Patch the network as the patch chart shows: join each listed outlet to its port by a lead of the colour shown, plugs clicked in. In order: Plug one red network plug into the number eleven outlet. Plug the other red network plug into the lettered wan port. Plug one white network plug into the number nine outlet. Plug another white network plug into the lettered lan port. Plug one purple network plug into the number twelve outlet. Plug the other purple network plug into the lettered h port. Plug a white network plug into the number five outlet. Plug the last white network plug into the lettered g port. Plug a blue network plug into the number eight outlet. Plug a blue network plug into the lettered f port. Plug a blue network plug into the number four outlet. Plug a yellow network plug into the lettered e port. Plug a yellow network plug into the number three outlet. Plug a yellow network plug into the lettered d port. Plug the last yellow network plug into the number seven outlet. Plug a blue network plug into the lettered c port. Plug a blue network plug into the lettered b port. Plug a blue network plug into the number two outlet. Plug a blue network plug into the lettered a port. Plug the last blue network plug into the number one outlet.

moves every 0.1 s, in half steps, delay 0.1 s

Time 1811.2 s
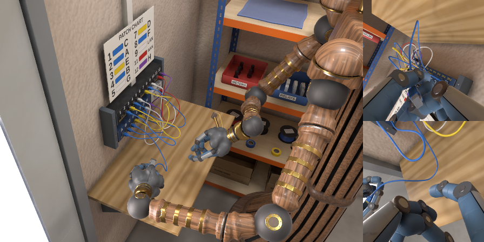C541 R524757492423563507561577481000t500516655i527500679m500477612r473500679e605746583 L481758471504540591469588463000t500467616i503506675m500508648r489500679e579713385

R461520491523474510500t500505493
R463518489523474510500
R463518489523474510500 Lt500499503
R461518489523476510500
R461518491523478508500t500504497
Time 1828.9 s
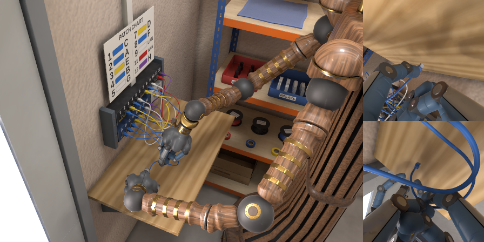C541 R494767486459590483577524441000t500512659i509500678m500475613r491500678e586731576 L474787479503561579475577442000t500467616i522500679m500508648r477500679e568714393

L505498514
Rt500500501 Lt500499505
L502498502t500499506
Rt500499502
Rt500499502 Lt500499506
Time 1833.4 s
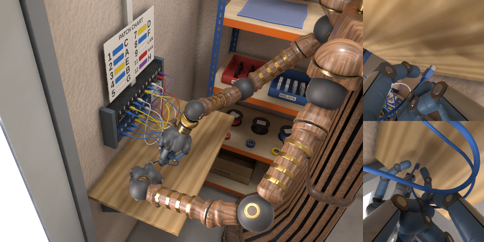C541 R494767486460590483577524441000t500512659i509500678m500475613r491500678e586731576 L477788488502563578475576440000t500467616i522500679m500508648r477500679e568714393

hold
Rt500500501 Lt500499505
Lt500499506
Rt500499502
Rt500499502
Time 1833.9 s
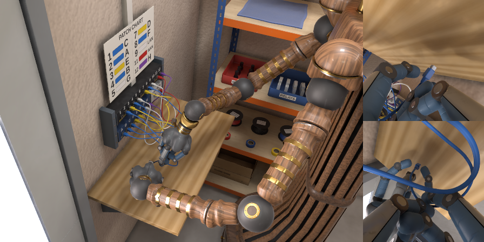C541 R494767486459590483577524441000t500512660i509500678m500475613r491500678e586731576 L477788489502563578475576440000t500467616i522500679m500508648r477500679e568714393

Lt500499503
Rt500501498
Rt500502497
Lt500499504
Rt500502498
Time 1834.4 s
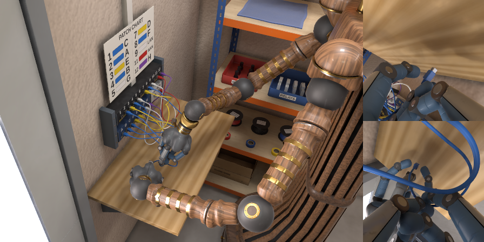C541 R494767486460590483577524441000t500511660i509500678m500476613r491500678e586731576 L477788489502563578475576440000t500467616i522500679m500508648r477500679e568714393

Lt500499505
Lt500499506
hold
Rt500501500
Lt500499503
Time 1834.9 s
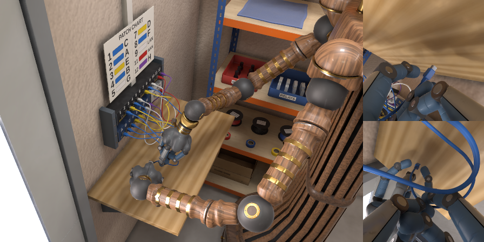C541 R494767486460590483577524441000t500512659i509500678m500475613r491500678e586731576 L477788489502563578475576440000t500467616i522500679m500508648r477500679e568714393

hold
Rt500500501
Lt500499504
Rt500499502
Rt500499502 Lt500499505
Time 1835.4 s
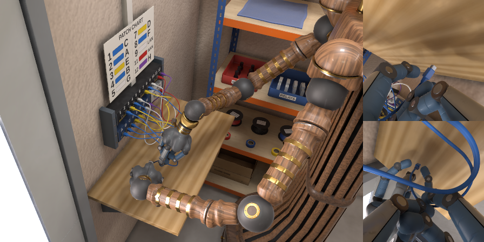C541 R494767486460590483577524441000t500512660i509500678m500475613r491500678e586731576 L477788489502563578475576440000t500467616i522500679m500508648r477500679e568714393

Lt500499506
Rt500501498
Rt500502497
Lt500499503
Rt500502498
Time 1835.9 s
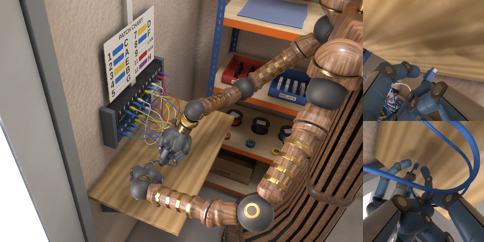C541 R494767486460590483577524441000t500511661i509500678m500476613r491499678e586731576 L477788489502563578475576440000t500467617i522500679m500508648r477500679e568714393

hold
Lt500499504
hold
Rt500501500 Lt500499505
Lt500499506
